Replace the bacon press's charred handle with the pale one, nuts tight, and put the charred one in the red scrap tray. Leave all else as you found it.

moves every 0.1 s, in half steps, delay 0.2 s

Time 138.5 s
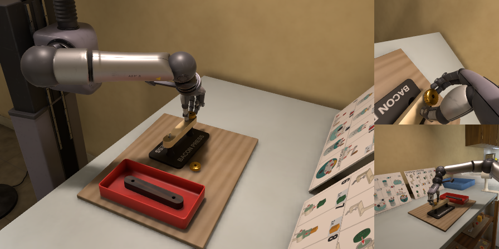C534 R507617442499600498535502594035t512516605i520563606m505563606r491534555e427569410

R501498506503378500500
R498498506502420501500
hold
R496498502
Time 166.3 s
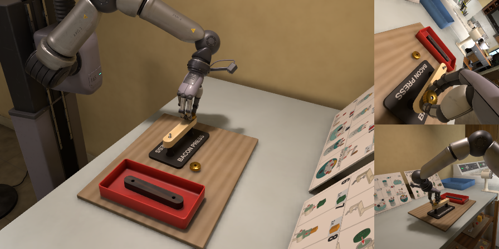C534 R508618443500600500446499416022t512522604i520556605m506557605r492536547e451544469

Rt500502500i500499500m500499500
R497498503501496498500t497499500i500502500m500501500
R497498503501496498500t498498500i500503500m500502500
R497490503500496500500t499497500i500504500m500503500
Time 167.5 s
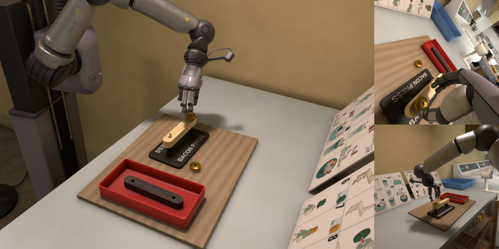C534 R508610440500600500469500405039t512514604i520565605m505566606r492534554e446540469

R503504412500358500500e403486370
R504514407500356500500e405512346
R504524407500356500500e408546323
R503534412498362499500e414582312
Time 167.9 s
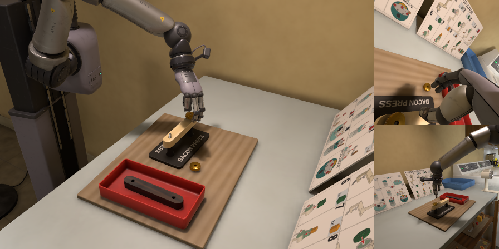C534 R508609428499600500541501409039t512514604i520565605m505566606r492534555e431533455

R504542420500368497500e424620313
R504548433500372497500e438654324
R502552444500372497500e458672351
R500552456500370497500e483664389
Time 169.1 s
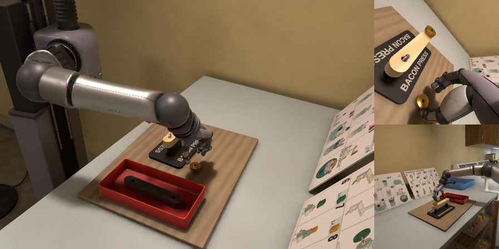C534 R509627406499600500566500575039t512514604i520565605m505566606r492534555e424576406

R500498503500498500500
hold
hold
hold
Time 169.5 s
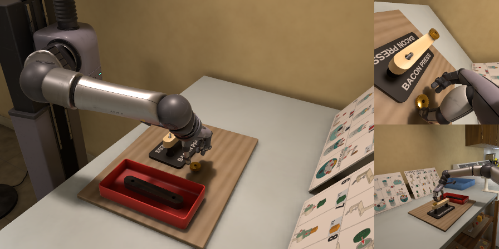C534 R509627407500600500562500578039t512514604i520565605m505566606r492534555e426577407

R500510500
R500522500
R502532501
R502536501
R499532502
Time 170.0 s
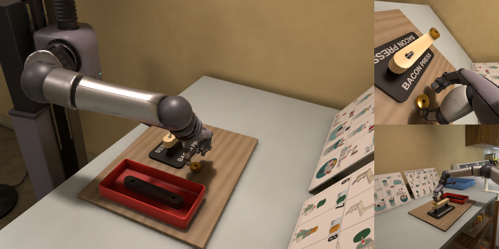C534 R509628407500600500562500579039t512514604i520565605m505566606r492534555e427577407

R499524502
R499514502
hold
R500502503
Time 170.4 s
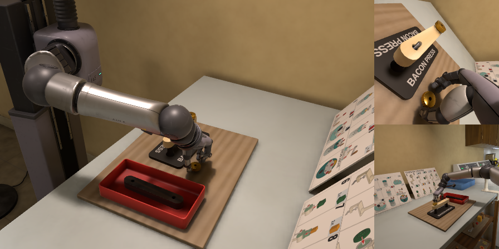C534 R509633406500600500562500578039t512514604i520565605m505566606r492534555e427579407

hold
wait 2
Rt500508500i500492500m500491499
Rt500502500i500497500m500497499
Rt501508499i499497500m500496499r500500499
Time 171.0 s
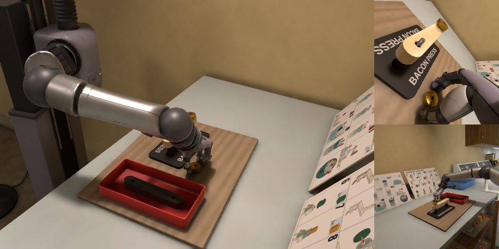C534 R510634406500600500562500578039t512514604i520565605m505566606r492534555e427579406

Rt500504500i500495500m500495500r500500501
Ri500495500m500496500
Rt500502500i500495500m500496500
Ri500499500m500499500
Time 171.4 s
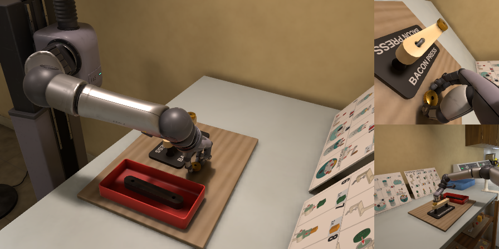C534 R510634406500600500562500578027t513520604i520560605m505559605r492534555e427579406

Rt501510498i499496499m500496499r500500498
Rt502518495i499493498m500493497
Rt502519494i499491497m500491496r500500497
R499490502t502519494i499490497m499490496
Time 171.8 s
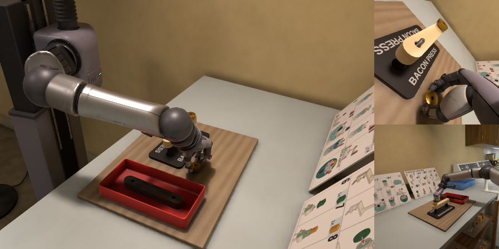C534 R510634406500600500562500578024t513521604i520557605m505558605r492534555e427579407

R499476502r500500498
R497452503500490500500r500500498
R494428508500474500500m500490497r500500498
R480404517500458500500
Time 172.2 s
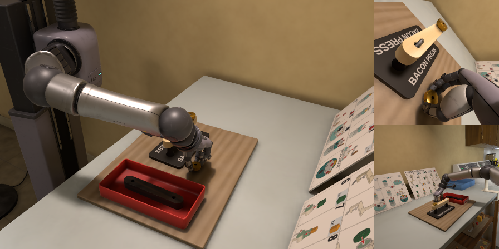C534 R510633406500600500562500578022t513522604i520556605m505557605r492534552e427579407

R460386532500450500500t501518494r500500498
R440388547500444500500
R423410558500444500500
R422442560499442502500r500501498
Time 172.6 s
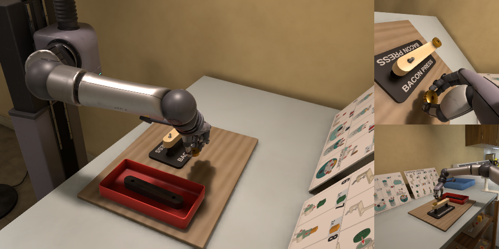C534 R507621408500600500548500588022t513522604i520556605m505557605r492534550e428575408

R434474552499442502500
R454492537500452500500e489506494
R474500522500468500500
Rr500501499
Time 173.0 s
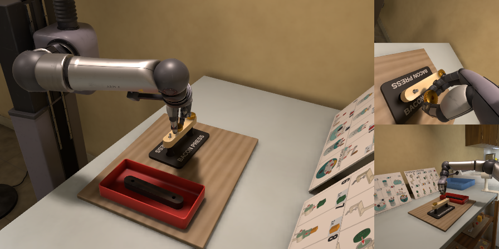C534 R496610416500600500520500598022t513522604i520556605m505557605r492535548e423571408

hold
R497500503
hold
hold
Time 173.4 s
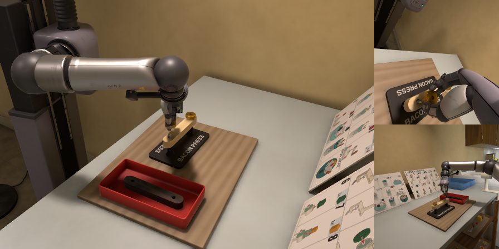C534 R493610419500600500506500600022t513522604i520556605m505557605r492536547e423572407

hold
R499508502
R499516502
R500522500
R500520500
R500516503
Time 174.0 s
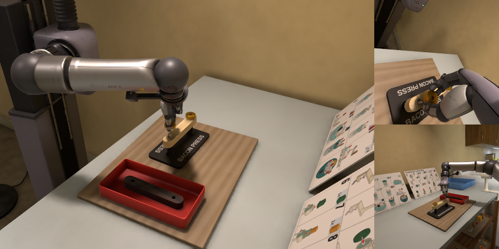C534 R493611419500600500506500600022t513522604i520556605m505557605r492536547e422573407

R500510503
R499506504
hold
Rt500518494m500490496
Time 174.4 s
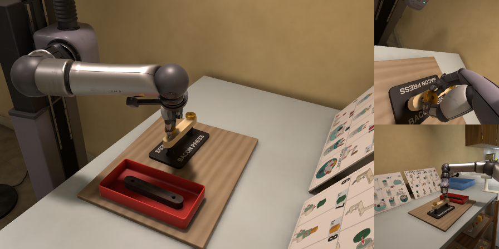C534 R493614419500600500506500600022t513522604i520556605m505557605r492536547e422574407

R499498502
hold
hold
hold
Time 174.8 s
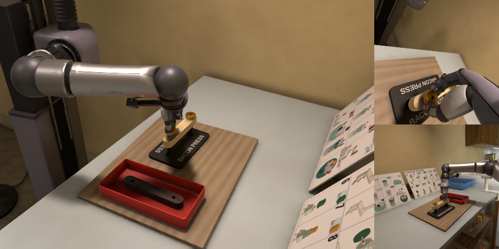C534 R493615419500600500506500600022t512522604i520556605m505557605r492536547e422574407

hold
R499502502
R499506502
R499510502
R500512503
R500510503
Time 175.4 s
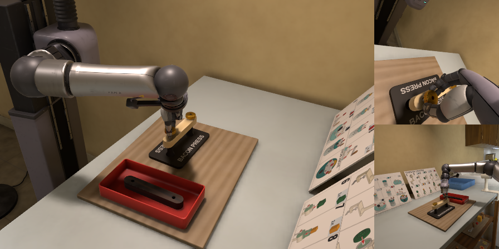C534 R493615419500600500506500600022t512522604i520556605m505557605r492536547e422574406

hold
hold
hold
R499498502502508501500
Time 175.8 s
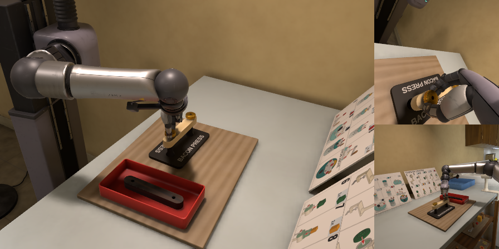C534 R493617419500600500506500600022t512522604i520556605m505557605r492536547e422574406

R499498502502516501500t501516496i499492498m500491497
R499498502500534500500t501515496i499493498m500492497
R497498503500552500500t502514496
R497500503499586502500
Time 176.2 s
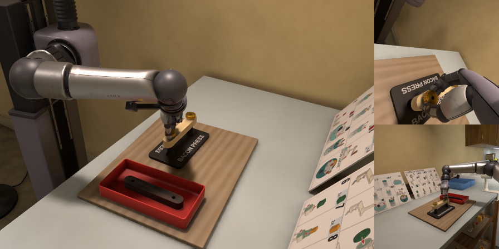C534 R493617419500600500511500599022t511522604i520556605m506557605r492536547e422575406

R497500503499616502500t503513497i498494499
R497500503500640500500
R497500503500650497500t503512497m499492497e401540485
R499500504500654497500
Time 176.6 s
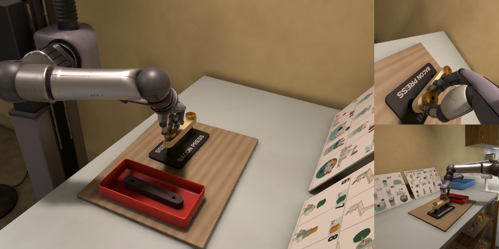C534 R493617419499600499553502585022t512522604i520556605m506558605r492536547e412576404

R501500506501652496500t502511497i499492498
R501498506501652496500e477512499
R502498504500652497500
R502498504500654497500
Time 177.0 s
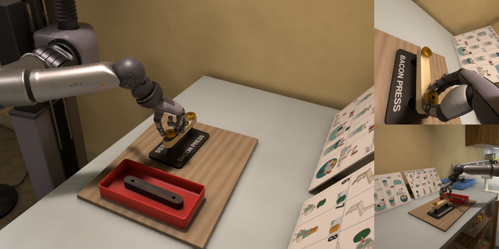C534 R493617419498600499598502522022t512523604i520557606m505558605r492536547e399580402

R502498504497656497500e565418525
R503498503497658497500
R503498503496658499500
R502498501496660499500
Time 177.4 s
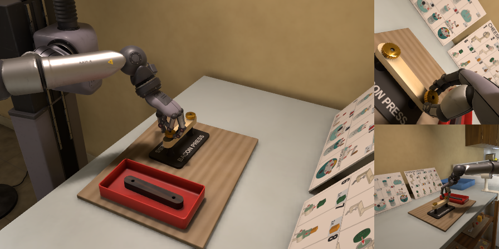C534 R493617419498600501584502445022t512523604i520557606m505558605r492536547e402575403

R502498501496660499500
R502498501494660501500
R502498501496658502500e618458580
R502498501496658502500e610458593
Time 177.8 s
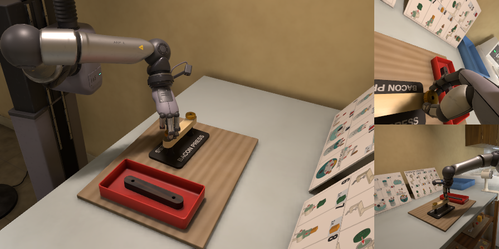C534 R494617419500600502515502401022t512522604i520556606m505557605r492536547e418560412

R499498502497658500500e601460604
R499498502497658500500e594468609
R497498500497654500500i499494498m500494498e585484601
R499496502498618499500e562496575
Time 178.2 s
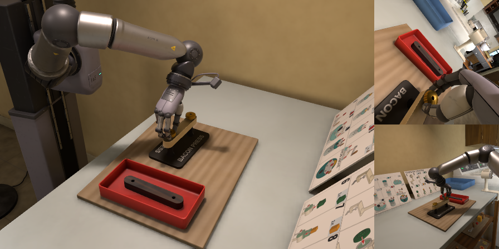C534 R494617419499600501437500422022t512521604i520556605m505557605r492536547e436553426

R500496503498574499500
R500496503
hold
hold
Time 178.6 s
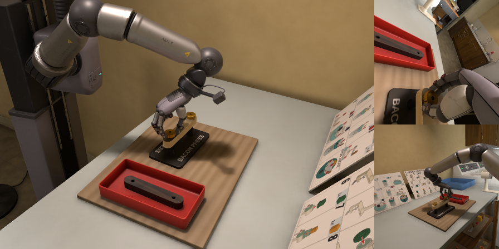C534 R494617418500600500404500472022t512521604i520556605m505557605r492536547e446551439

hold
R500496503498496499500t502511498i499495499m500495499
R500498503498486499500t501504499i500498499m500498499e498488512
R499498504498450499500t500499500i500501500m500501500
R501498506500410500500t500498500i500501500m500501500
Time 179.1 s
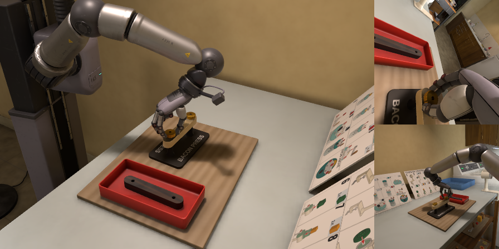C534 R494617418500600500403500475022t512522604i519556605m505557605r492536547e447551439

R501498506500378500500t500497500i500503500m500503500e445452507
R501496506500362500500t499496500i500504500m500504500
R499498504500356500500e413456480
R499498504500354500500t500498500i500503500r500499502
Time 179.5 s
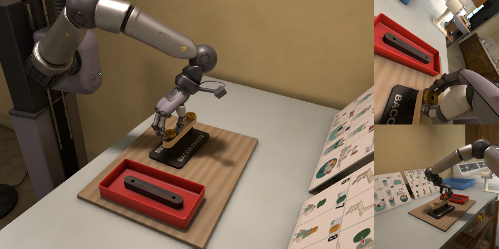C534 R494617419500600500418500443027t512519604i520558605m505559605r492536547e444546442

R498498506499352502500r500498505e395474452
R499498507499352502500r500498506
R499498507500352500500r500499505e381508425
R498498506500356500500r500500504
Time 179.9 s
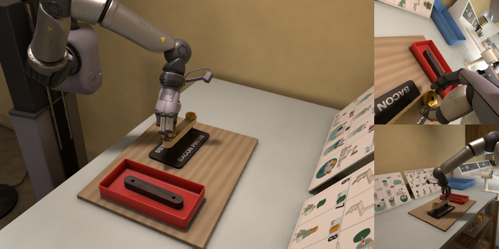C534 R494617419500600500480500402033t512517604i520562605m505562605r492535549e430540438

R498498506500364500500e385550410
R498498506498374499500e393590391
R499498504498376499500e403640373
R500500503498370499500e417680371
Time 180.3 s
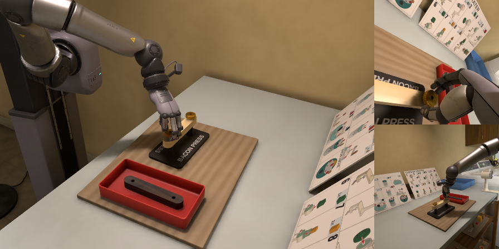C534 R493617419499600501554501416033t512516604i520562605m505562605r492534555e412542427

R499500502500364500500e440698391
R498500499500358500500e469680422
R498500496501356498500
R495500493500354497500e515568479
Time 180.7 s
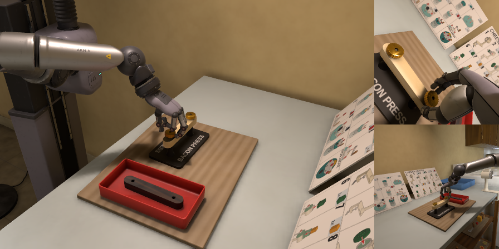C534 R493617420499600500595501468034t512516604i520562605m505562605r492534555e399564408

R497498495501352496500e541512495
R500498497501352496500
R503496500503352497500
R503496503503352497500
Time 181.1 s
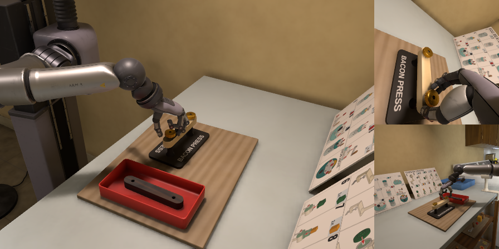C534 R492617419498600500591502542034t512516604i520562605m505562605r492534555e400579402

R503496505503350497500m501500500
R503496505503350497500
R502496507504370498500
R502496507504412498500
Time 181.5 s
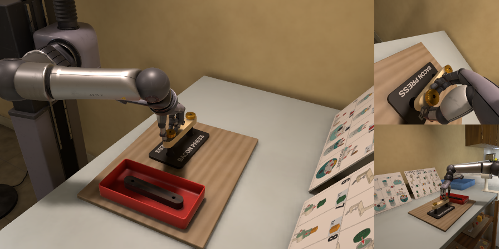C534 R493617418498600499536502593034t512516604i520562605m505563605r492534555e415574405

R501498506
hold
hold
hold
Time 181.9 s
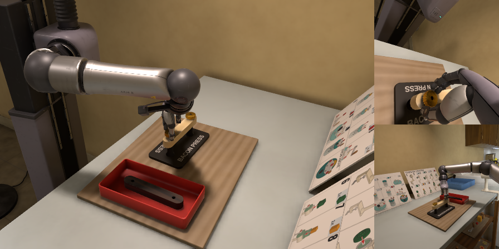C534 R493617419500600500481500598034t512516604i520562605m506563605r492534555e429572409

hold
R499498502499502502500t501504500i500495500m500495500
R499498502499504502500
Rt500504500i500495500m500495500
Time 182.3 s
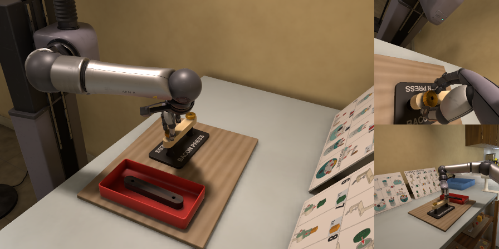C534 R493617419500600500478500598033t512516604i520562605m506563605r492534555e429572409

R499498502498508499500t500504500i500495500m500495500
R499498502498516499500t500501500i500499500m500499500
R499498502498532499500t501506499i500498500m499497499r500500499
R497498500500568500500t501511497i499496498m499495497r500500497
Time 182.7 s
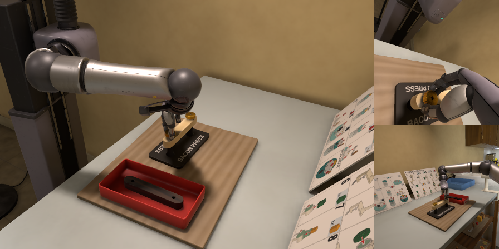C534 R493617419500600500481500598025t512520604i520557605m506557606r492534555e429572409

R497500500500606500500t501512497e405516468
R497498500500634500500t502512497i499494498m500492497
R497498503501648498500i499493499m500492498r500500498
R499498504501654498500t502510498m500491498r500500498
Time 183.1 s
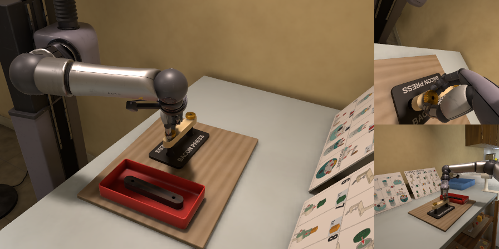C534 R493617419499600499517501599023t512522604i520557605m505558605r492534552e422573407

R501498506501656496500r500500498
R501498506501652496500i499492498r500500498e421534492
R501500506501648496500e448534493
R501500506501648496500r500501498e481528495
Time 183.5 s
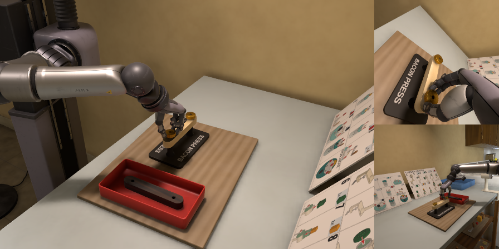C534 R493617419498600499583502556022t512523604i520557605m505559605r492534550e404576403

R502498504500652497500e513498500
R502498504498656496500
R503498503497658497500
R503498503495658496500t503510498r500501499
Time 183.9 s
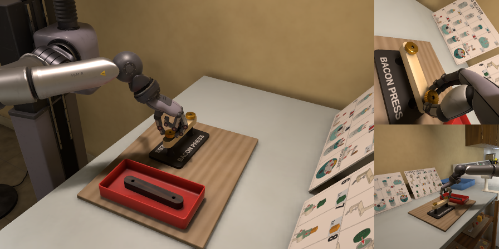C534 R493617419498600501598502482022t512523604i520557605m505558605r492535548e398580402

R502498501497658497500e610400552
R502498501496658499500
R502498501496660499500
R502498501494660501500
